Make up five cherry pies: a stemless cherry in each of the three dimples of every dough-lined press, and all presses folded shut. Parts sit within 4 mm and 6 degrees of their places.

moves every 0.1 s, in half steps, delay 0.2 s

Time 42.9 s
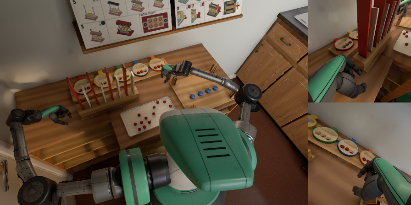C560 R535710411487599495460499592013t515527624i515567625m506543574r490540566l479539559e631669361 L411715336554583485481494402013t515473624i515433626m507457574r490460566l478461560e423672252

R519504448500502500500 L615502492503516497500e512500465
R520504450500502500500 L615500506503516497500
R520504450498502501500 L615498519501516497500
R521506452497502499500 L613500526501516497500
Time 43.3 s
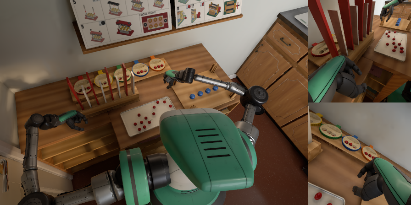C560 R539710401487599496462499592013t515527624i515567625m506543574r490540566l479539559e637668358 L433715331553583481471496405013t515473624i515433626m507457574r490460566l478461560e426670240

R521506452498502501500 L610498531502514499500
R520508450500502500500 L609498533502512499500
R522508449500504500500 L608498538502512499500
R522508451 L607500540503514497500
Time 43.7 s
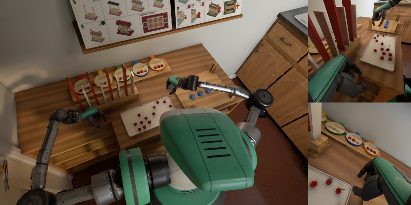C560 R543712391486599495463500593013t515527624i515567625m506543574r490540566l479539559e642669354 L456715336551583476460497408013t515473624i515433626m507457574r490460566l478461560e425670242

R521508454498502501500e526498482 L602500539503514497500
R520508458498502501500e522498483 L595500537502512499500
R516506466e517500486 L575498531502510499500
R511504476498502501500e510500491 L553498523502508499500
